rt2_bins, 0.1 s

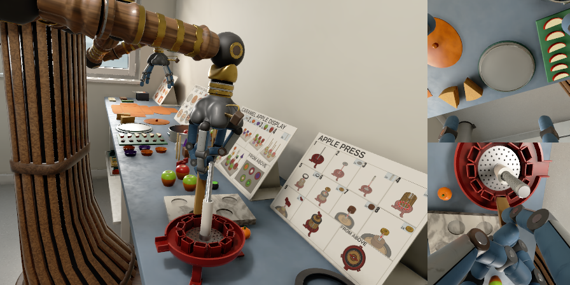R 521 -549 211, -7 -10 -99, -90 43 2, 0, tips 0 34 121, 19 0 182, -1 19 181, 18 0 148. L 217 600 287, 0 0 -100, 71 -71 0, 195, tips 0 110 179, 110 0 179, 0 -110 179, -110 0 179. Base. Camera 495 -1229 479, 5 96 -28, 100 -2 9

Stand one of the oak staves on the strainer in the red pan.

0 127 128 128 128 127 131 255 128 128 128 128 128 128 128 128 128 128 128 128 128 128 128 128 128 128 0 128 128 128 128 128 128 128 128 128 128 128 128 128 128 128
